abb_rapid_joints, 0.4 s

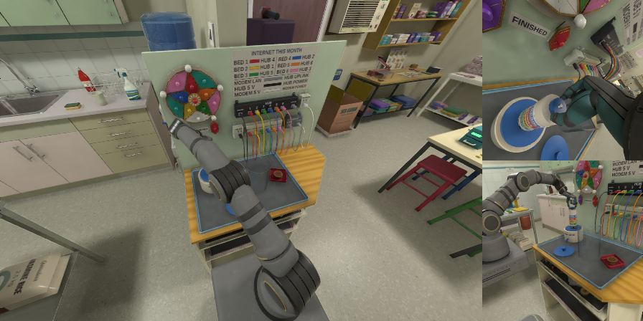R joints -21 52 -2 45 -36 77 85, 630 106 256, 1 0 -100, 52 -85 0, 15, tips 11 21 104, 13 59 105, 5 38 53. Torso joints 570. Base. Head -18 44. Camera 18 134 766, 68 -22 -69, -31 -95 0
MoveAbsJ [-21.4,51.5,-1.8,45.5,-36.0,77.5,85.4], vmax, fine, tool0;
g_MoveTo 15.1;
Set_thumb [10.6,20.6,104.2];
Set_index [12.7,58.9,104.9];
Set_middle [5.5,37.6,53.1];
Set_torso [570.0];
Set_base [0.0,0.0,0.0];
Set_head [-18.0,44.0];

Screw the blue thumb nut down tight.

MoveAbsJ [-21.4,51.6,-1.7,45.4,-36.0,77.5,85.3], vmax, fine, tool0;
g_MoveTo 0.3;
Set_thumb [16.0,33.5,101.2];
Set_index [13.9,48.4,102.7];
Set_middle [5.5,37.1,53.4];
Set_base [0.0,0.1,0.0];
Set_head [-17.9,44.0];
